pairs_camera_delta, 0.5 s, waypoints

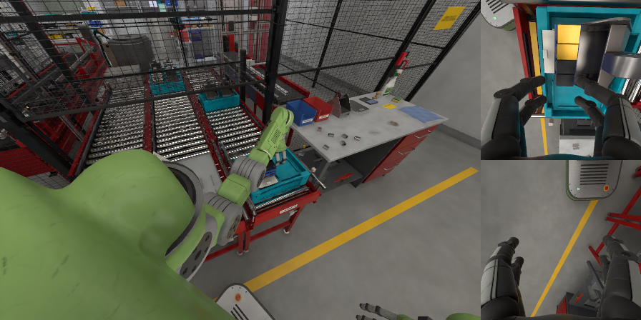R 433 511 463, 0 70 72, -73 -49 47, 126, tips 18 -74 147, 18 74 147, -18 74 147, -18 -74 147. L 183 -3 855, 3 69 73, -37 -66 65, 48, tips 18 32 146, 18 -32 147, -18 -31 146, -18 32 147. Base. Head 43 46. Camera 887, 0 -70 -72

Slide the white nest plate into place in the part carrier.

R: position x=+0 y=+0 z=+0 rotation rx=+0.0 ry=+0.0 rz=+0.0 | L: position x=-25 y=+0 z=-15 rotation rx=-1.1 ry=-1.2 rz=+1.2 grip=+1 thumb thumb_x=+0 thumb_y=+0 thumb_z=+0 index index_x=+0 index_y=+0 index_z=+0 middle middle_x=+0 middle_y=+0 middle_z=+0 ring ring_x=+0 ring_y=+0 ring_z=+0 | base forward=+0 left=+0 turn_left=+0.0
